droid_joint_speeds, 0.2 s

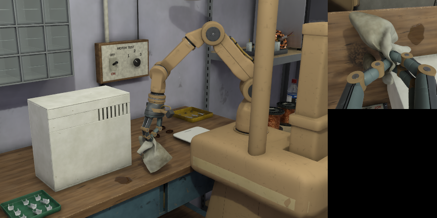R joints -45 31 104 -1 45 -64, 282 260 125, 0 16 -99, 0 99 16, 0, tips 0 6 119, 10 15 120, -10 12 123. Torso joints 459. Camera -624 1014 578, 72 -64 -28, -67 -75 0

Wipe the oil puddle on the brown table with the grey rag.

[-0.09, 0.02, -0.05, 0.00, -0.01, 0.09, 1.00, 0.000, 0.000, 0.000, 0.000, 0.000, 0.000, 0.000, 0.000, 0.000, 0.000]
